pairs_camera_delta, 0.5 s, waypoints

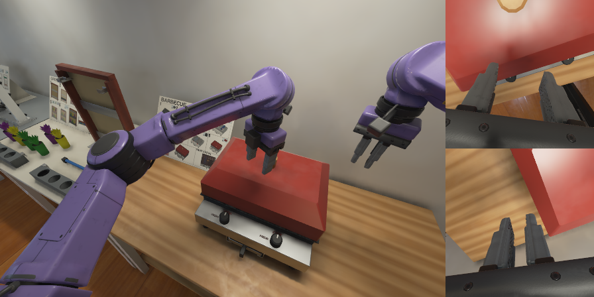R 342 26 455, 0 76 65, -76 -42 49, 18. L 101 37 517, 1 75 67, 56 55 -62, 54. Base. Camera 1444, 0 -76 -65

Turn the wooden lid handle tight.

R: position x=+1 y=+0 z=+0 rotation rx=+0.0 ry=+0.0 rz=-0.1 | L: position x=-12 y=+12 z=-11 rotation rx=-0.9 ry=-0.5 rz=+0.2 | base forward=+0 left=+0 turn_left=+0.0
